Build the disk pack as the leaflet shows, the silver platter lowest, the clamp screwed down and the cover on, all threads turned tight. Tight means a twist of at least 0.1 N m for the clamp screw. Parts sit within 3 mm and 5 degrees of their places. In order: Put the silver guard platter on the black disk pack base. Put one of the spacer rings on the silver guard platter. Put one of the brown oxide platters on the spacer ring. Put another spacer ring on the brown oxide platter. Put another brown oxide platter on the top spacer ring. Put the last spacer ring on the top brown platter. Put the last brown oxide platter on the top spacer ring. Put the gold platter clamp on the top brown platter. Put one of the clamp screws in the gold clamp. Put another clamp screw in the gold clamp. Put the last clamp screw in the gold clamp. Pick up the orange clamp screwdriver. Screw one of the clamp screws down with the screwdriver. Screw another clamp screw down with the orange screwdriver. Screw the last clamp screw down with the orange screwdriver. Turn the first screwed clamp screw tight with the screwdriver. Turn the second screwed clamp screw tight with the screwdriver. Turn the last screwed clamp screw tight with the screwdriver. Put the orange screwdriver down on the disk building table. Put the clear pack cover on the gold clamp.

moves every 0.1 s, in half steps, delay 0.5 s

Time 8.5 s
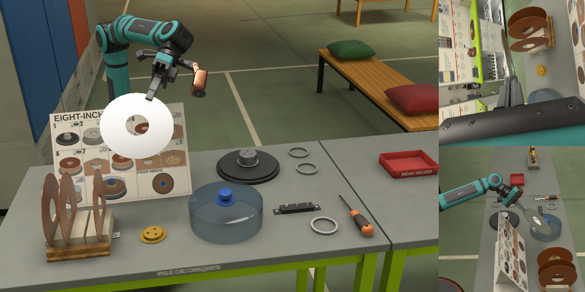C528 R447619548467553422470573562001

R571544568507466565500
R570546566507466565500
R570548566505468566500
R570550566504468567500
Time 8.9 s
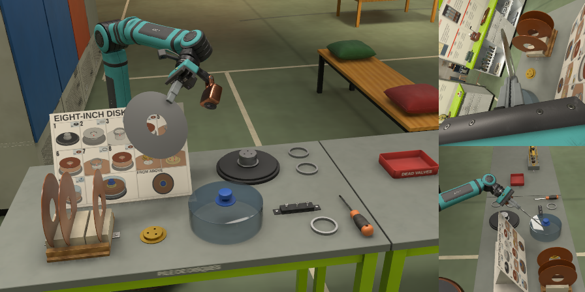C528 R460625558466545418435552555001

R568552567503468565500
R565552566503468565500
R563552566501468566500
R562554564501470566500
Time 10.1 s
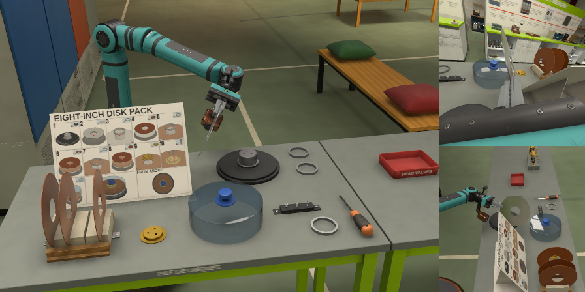C528 R494653590481517403416446507001

R544568553495472567500
R543570551495472567500
R538568547494472561500
R533564541494476554500
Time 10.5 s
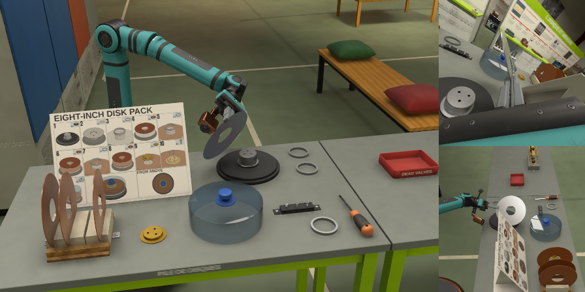C528 R503663599492511401443418495001

R523550533494482542500
R518536524496488530500
R508522514498492517500
hold
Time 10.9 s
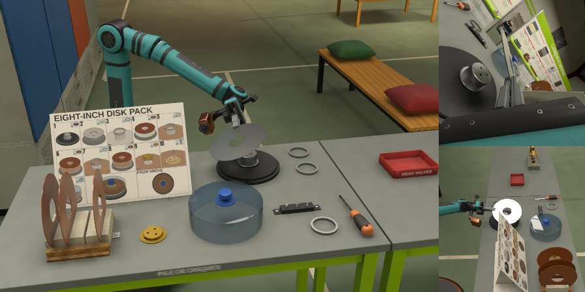C528 R509673607503508400474404491001

hold
R499496503
hold
hold
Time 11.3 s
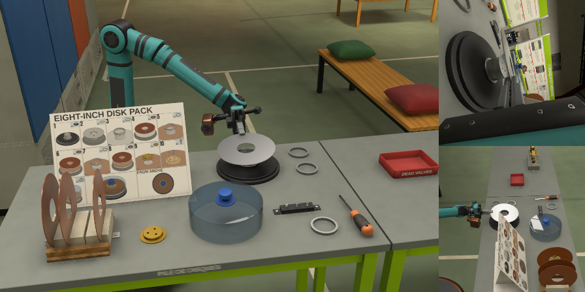C528 R514683612512508401500400492001

R501504502
R501512502
R501518502
R499516503
R499510505498502501500
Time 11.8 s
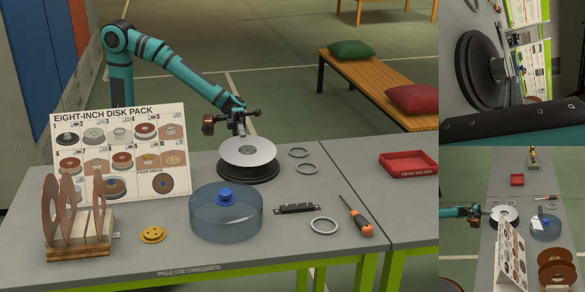C528 R514683612513508401501400492001

R498504508
R498504508496500500500
R499506505493500499500
R498510504492500498500
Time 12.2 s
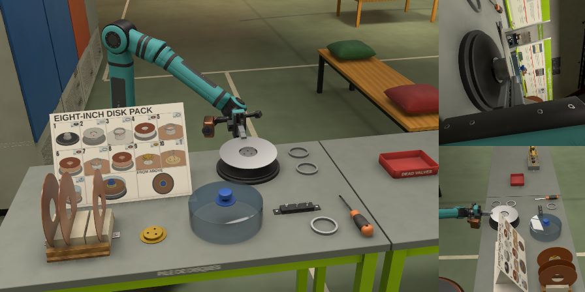C528 R514686612513508401501400492001

R499514503492500498500
R499520503
R498526501
R498530501
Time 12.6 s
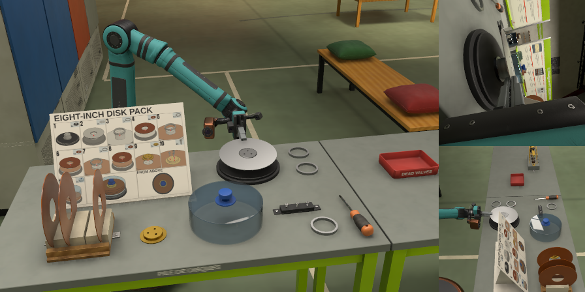C528 R514687613512507401501400493001

R498530501
R499522503498500501500
hold
hold
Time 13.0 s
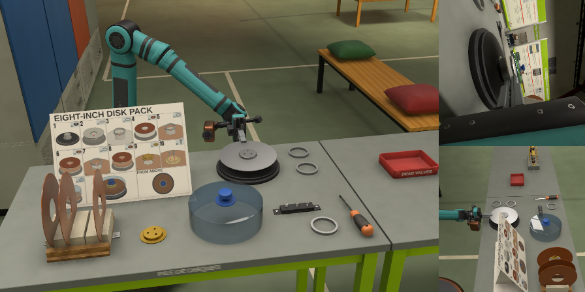C528 R514690613512504401500400496001

hold
hold
R498498501500500500510
R498496501500500500507
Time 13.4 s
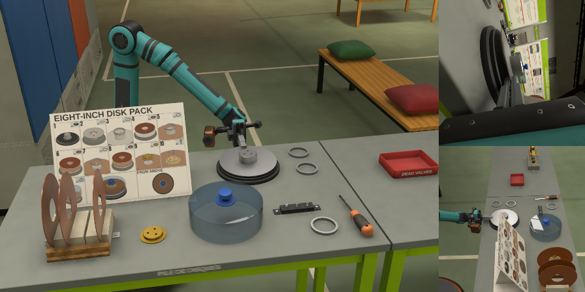C528 R514695613512504401501400497001

hold
hold
R498498508
R496498521
R495498535502500499500
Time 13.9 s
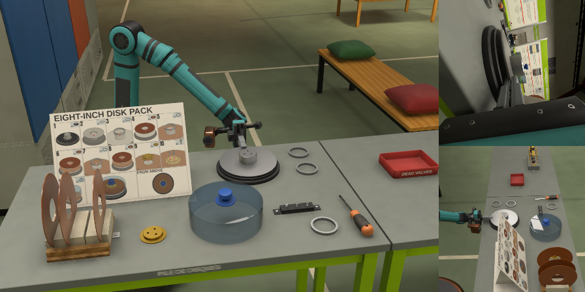C528 R514695613512503401500400497008

R493496548502502496500
R498488545505506488500
R504476532510516473500
R512468516516524459500
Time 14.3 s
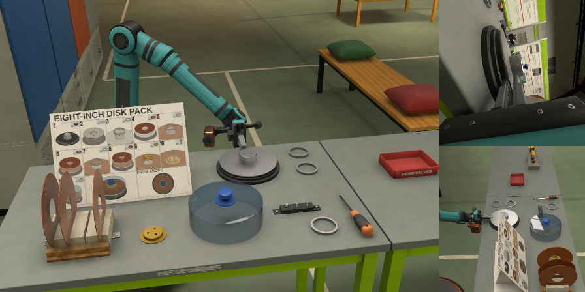C528 R514695614512503401501400497006

R518468503520532447500
R520472498520536442500
R522476494521538440500
R524480493521538440500
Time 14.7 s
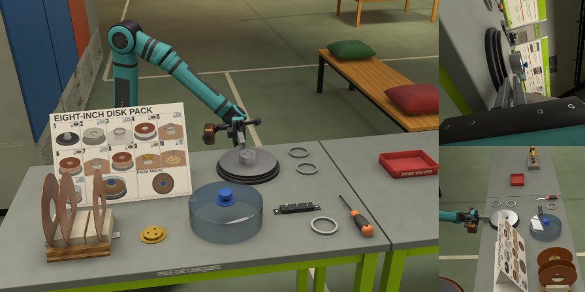C528 R514693620508506400492401494006

R525482491521538440500
R526486490521540440500
R528490489521540440500
R530492488520540438500
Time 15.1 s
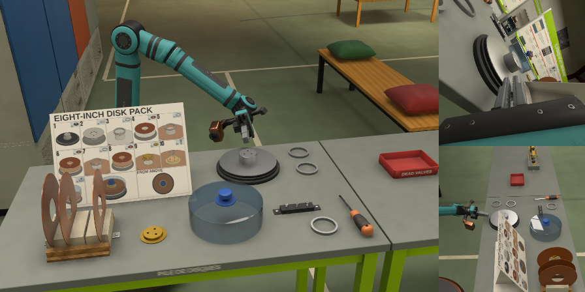C528 R517689620494515401463408488006

R529492486519540441500
R530494483519542441540
R530494483517542442540
R532496484517544442540
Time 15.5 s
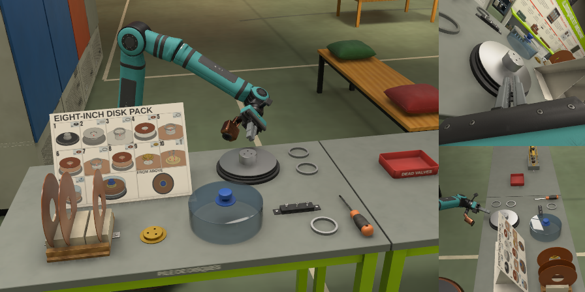C528 R521687618480531407432427490006

R533496481517544442540
R533496481517544442540
R535498480516544443523
R535498480516546443500
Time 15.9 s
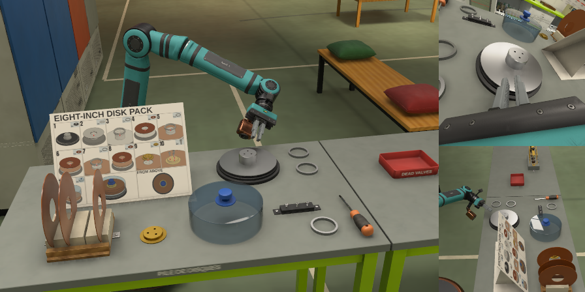C528 R526687615473549417411455502034

R535498477517546444500
R535498477517546444500
R537500476517546444500
R537498476517546444500
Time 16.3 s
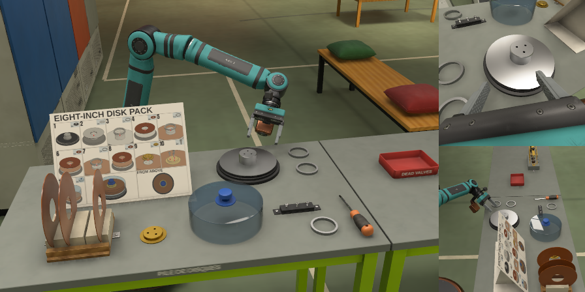C528 R532687612472565429404485523096

R537498476517548444500
R537498476515548445500
R539500475515548445500
R540500477516548447500
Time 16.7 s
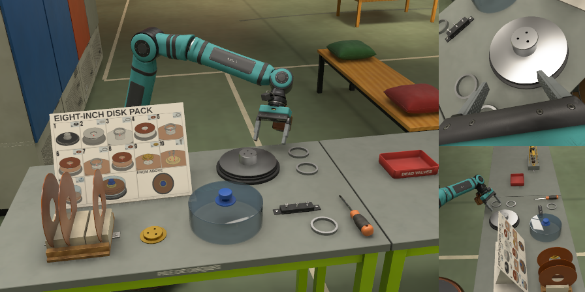C528 R539687607479580444415513551096

R539500475518550446500
R539498475518550446500
R540498473518550446500
R541500474516550447500
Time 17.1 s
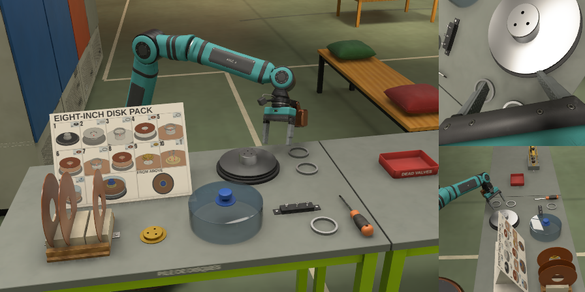C528 R545687603492589456440531574096

R540500473516550447500
R538500474517550449500
R538500474519550448500
R538502474519550448500
